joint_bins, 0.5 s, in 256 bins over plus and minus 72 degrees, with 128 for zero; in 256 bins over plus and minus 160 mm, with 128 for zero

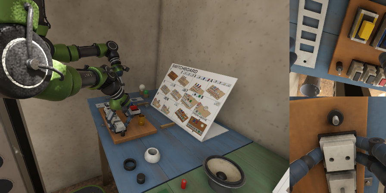R joints -49 -23 102 -35 -60 -114, 284 -61 860, -5 0 -100, -100 8 4, 37, tips 0 -26 144, 12 28 146, -12 28 145. L joints 10 -13 107 40 -95 90, 381 200 937, 0 0 -100, 11 -99 0, 114, tips 0 67 148, 12 -65 149, -12 -64 149. Torso joints 806. Base. Camera 73 -599 1226, 49 79 -36, 85 -52 3

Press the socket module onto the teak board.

128 128 130 128 127 127 46 128 111 135 128 142 133 128 142 133 128 128 128 128 128 128 255 128 128 128 128 128 128 128 128 128 128 128 128 128
